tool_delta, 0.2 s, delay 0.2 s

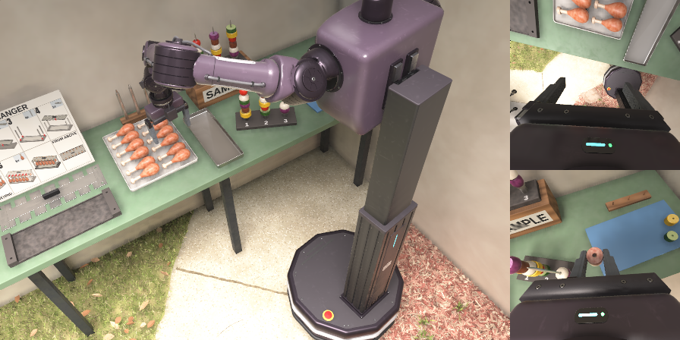R 149 1050 1393, -20 71 68, 96 0 28, 29. L -331 952 1000, 0 100 0, 78 0 63, 110. Base. Camera 1245, -5 76 65, 100 7 0

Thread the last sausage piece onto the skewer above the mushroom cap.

R497426444503500497494 L499500500 B500500500
